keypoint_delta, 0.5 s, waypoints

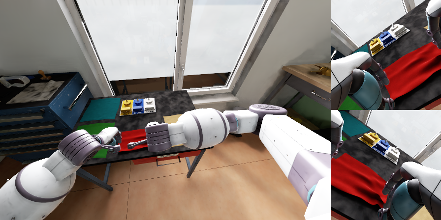R -60 547 309, 1 100 0, -15 0 99, 36, tips 21 30 153, 30 86 155, 6 86 154. L -257 547 277, 0 100 -1, 13 -1 -99, 36, tips 22 -30 153, 30 -87 154, 5 -86 155. Base. Head -10 45. Camera 1426, 0 71 71, 100 0 0

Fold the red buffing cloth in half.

R500500500499500504501500495t500500500i500500500m500500500 L499515517505494476503504485t500500500i500500500m500500500 B500500500 E501500
